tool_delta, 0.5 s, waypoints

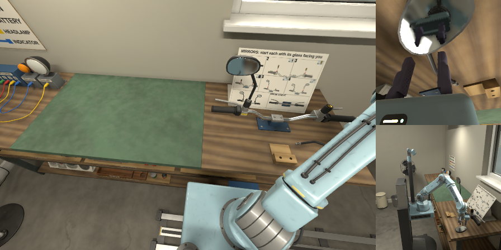R 675 594 304, 0 100 1, -40 1 -92, 40. Base. Camera 647, 0 81 58, 100 0 0

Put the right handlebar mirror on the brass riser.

R477484538500500501481 B500500500
